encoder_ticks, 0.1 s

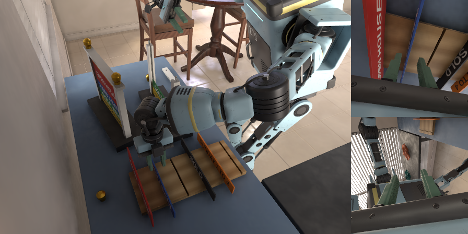R joints 104 41 -76 99 -34 68 -162, 420 -41 345, -42 82 -40, 26 -31 -91, 44. L joints 112 48 -110 70 91 -77 -52, 567 437 94, -4 14 -99, -96 -28 0, 33. Torso joints 457. Base. Camera 564 902 761, -9 -71 -70, -99 12 0
3229,2512,1187,3169,1658,2823,206,44,3317,2597,792,2843,3083,1170,1457,33,457,0,0,2048

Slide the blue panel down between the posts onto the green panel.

3229,2512,1187,3169,1658,2823,205,44,3316,2596,792,2842,3082,1171,1458,33,457,0,0,2048
